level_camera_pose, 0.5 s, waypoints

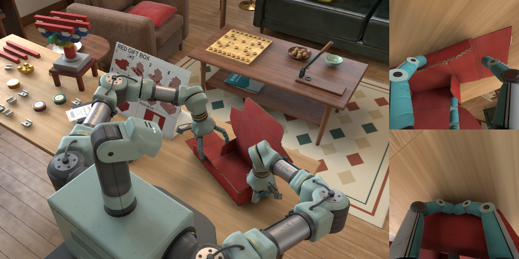R 234 1052 818, 9 99 11, -100 10 0, 11, tips 0 -8 132, 4 4 132, -23 13 132. L 56 999 1019, 24 97 0, -62 15 77, 120, tips 0 66 147, 58 -33 147, -61 -36 146. Base. Camera 1806, 0 67 74, 100 0 0
R559763455509599511400510500011t500500500i500500500m500500500 L514750505524597500438515577120t500500500i500500500m500500500 B500500500

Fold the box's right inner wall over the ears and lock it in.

R559763455509599512400509499008t500501499i496498499m501499500 L514751504522598500438514577106t500495501i490506502m512507502
